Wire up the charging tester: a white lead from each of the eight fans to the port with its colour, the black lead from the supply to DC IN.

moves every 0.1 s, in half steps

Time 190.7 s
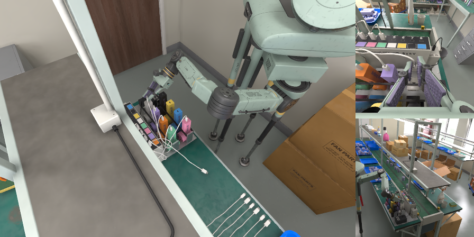C556 R463687409434559454441497580011e541636356

R498500501
R498492501
R498490501
hold
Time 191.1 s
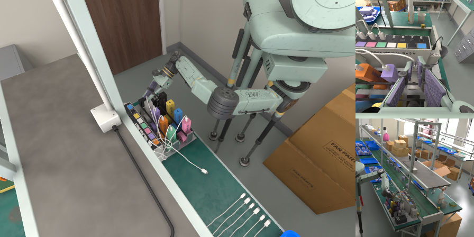C556 R462687409435561455441497580011e541636356

hold
R501494502
R501504502
R500508500
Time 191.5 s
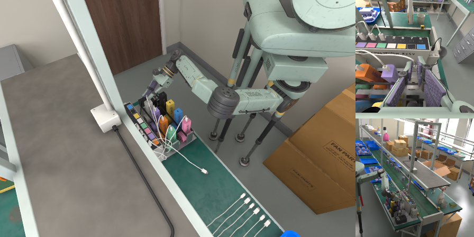C556 R463686409435561455441497581011e541636356

R500504500
hold
hold
R500500497
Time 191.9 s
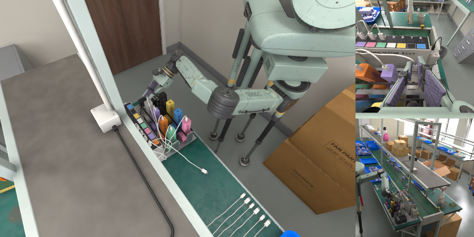C556 R463686409435561455441497581011e541636356

R500502497
R500506497
R500508497
R500512497
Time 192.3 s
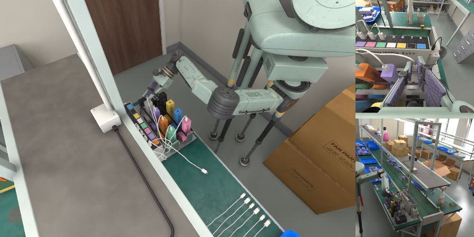C556 R463686409434561455441496581011e541636356

R500514497
hold
hold
hold
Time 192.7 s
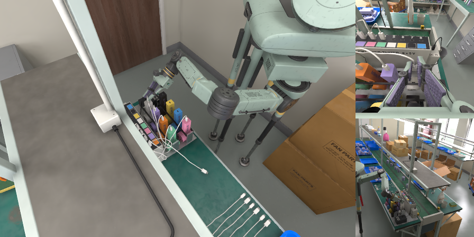C556 R463687409434560455441496581011e541636356

R498500497
R498492497
R499490496
hold
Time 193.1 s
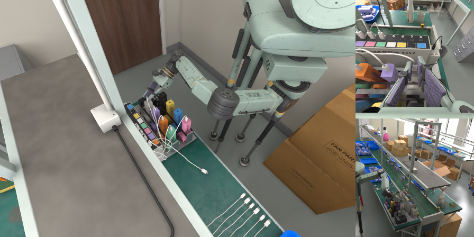C556 R463687409435562455441497581011e541636356

R500490497
hold
hold
hold
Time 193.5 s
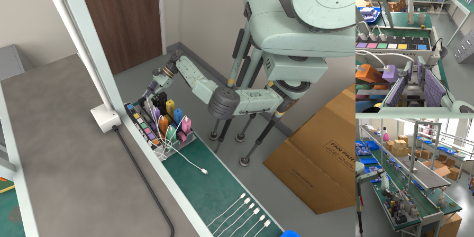C556 R463685408435561455441497581011e541636356

R497502502502500496500
R497504502505500494500
R497504502504500495500
hold
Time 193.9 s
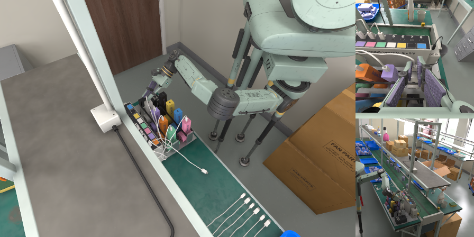C556 R462686409437564456441497580011e541636356

hold
R500502500
R500504500
R500506500
R500510500
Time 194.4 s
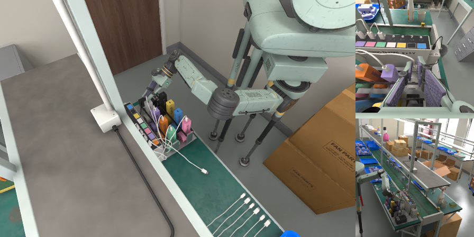C556 R462686409437563456441497580011e541636356

R500512500
R500514500
hold
R499514498
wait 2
R499504498
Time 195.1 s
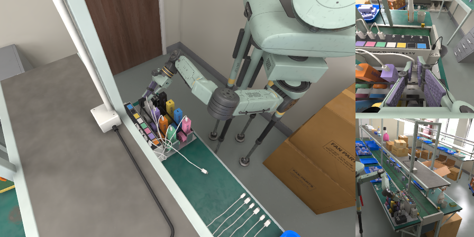C556 R462686409436563455441496580011e541637356

R500494497
hold
hold
R500496500
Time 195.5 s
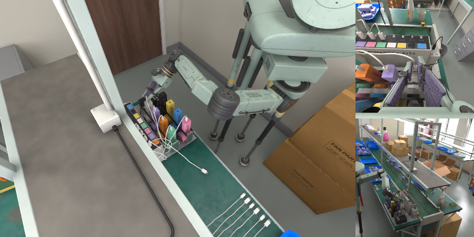C556 R462686408437564456441497580011e541636355

hold
hold
hold
R501500502496498505500
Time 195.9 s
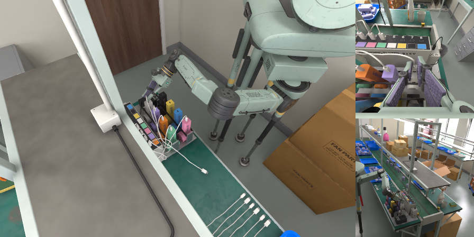C556 R462685408437563456441497580011e541636355

R505502504494498509500
R505502504494500509500
R500502500498500504500
R499500498
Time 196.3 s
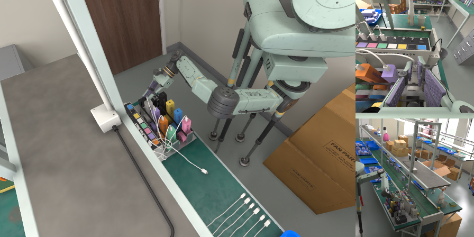C556 R463686409434559453440496580011e541636356

hold
hold
R500504500
R500508500
R500510500
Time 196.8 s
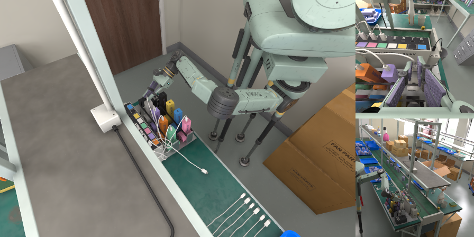C556 R463686409434559453440496580011e541636356

R500512500
hold
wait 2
R500512500
R500514500
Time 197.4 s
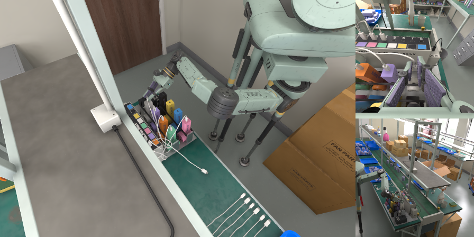C556 R463687409434558453440496580011e541636357

R500516500
hold
hold
hold
R500520500
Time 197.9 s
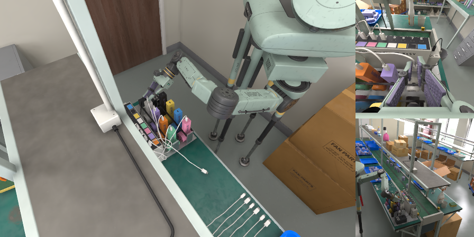C556 R463687409433558453440496580011e541637357

R500524500
R500530500
R500536500
hold
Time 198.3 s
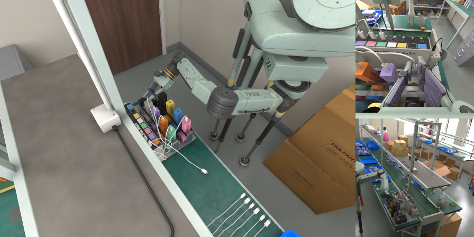C556 R463688409433557453440496580011e540637357

hold
R500514500
R500502500
R500498500
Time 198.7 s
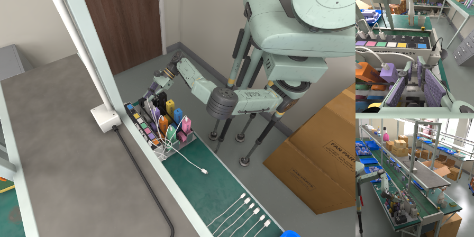C556 R463688409434558453440496580011e540637357

R500498500
hold
hold
R500500500
R498502501500500500510
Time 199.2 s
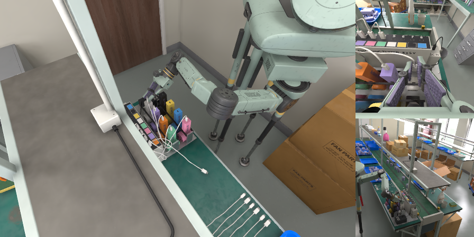C556 R463688409434559454440496580011e541637356

R497502500500500500509
hold
R500502500
hold
hold
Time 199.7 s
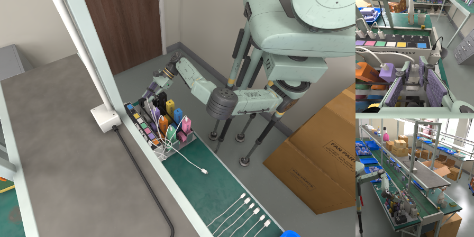C556 R462688409434559454440496580020e540637357

hold
R513490508
R525478517
R534462520500502500500
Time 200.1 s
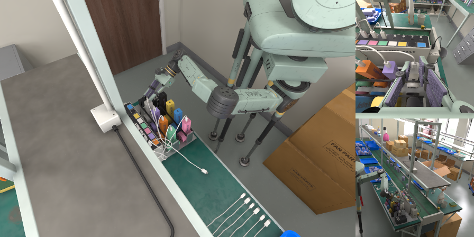C556 R466685411434559454440496580020e541636357

R536450516500504497504
R544438503504510495500
R547434486504514492500
R552436462505520489500e548492420
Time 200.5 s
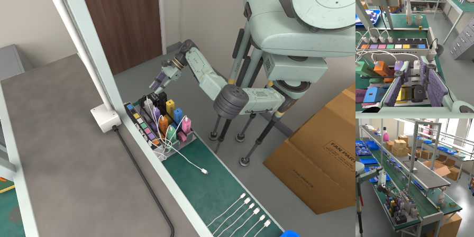C556 R475673411433563460447497585024e546629352

R556444441505524489500e558510400
R559462422505524489500e574516388
R562476412505524486500
R564488411505524486500
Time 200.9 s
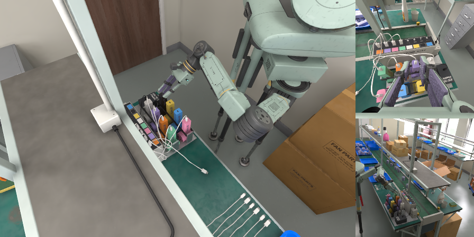C556 R487665395433570475462497593024e561632330

R564494408505526486500
R566500407502526486500
R566502404502526486500e617546419
R563506407501524484500e616550432
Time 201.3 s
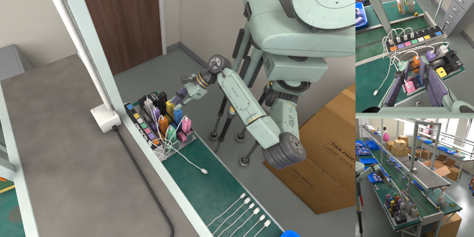C556 R501665376436576488480498598024e583641311

R563512407501524484500e613558445
R563522410501526484500
R561532413501526484500
R557544416499524486500
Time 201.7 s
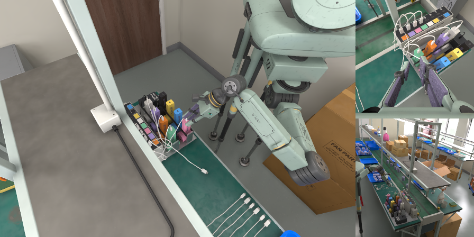C556 R514670358443582500498499600024e606654301

R555554420499524486500
R553568424498526484500
R550576429498526484500e566572502
R544584435495526484500e558572505
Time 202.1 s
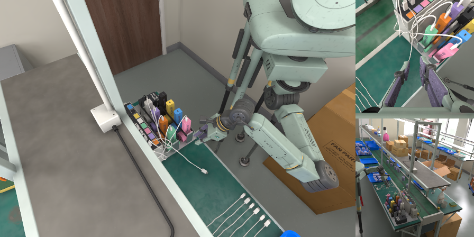C556 R524684343453588509516499599024e623669300

R541588440495526484500
R538590447494524485500
R535594450495524486500
R531596455495524486500
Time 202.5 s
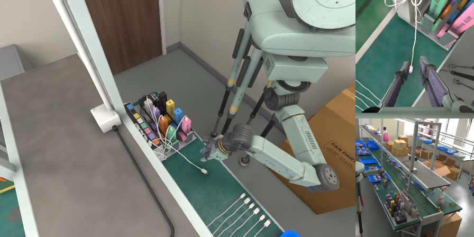C556 R532703332464592514534499594024e633682302

R527598463495522486500
R520592473495518489500
R514580482494514492500e511536512
R507548492496508495500
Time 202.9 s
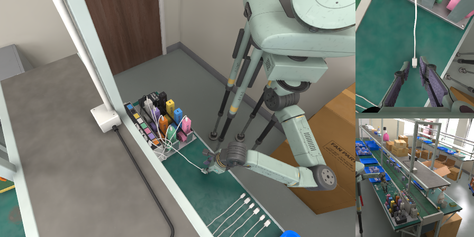C556 R536721327472595514545500589024e638690305

R500518497
R499500498
hold
hold
hold
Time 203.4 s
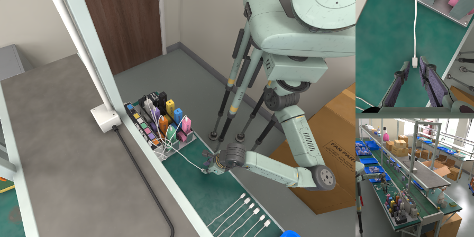C556 R536722327473595514545500589024e638691305

R490522507498500497500
R481542511495500494500
R479548513
R486536508498500497500
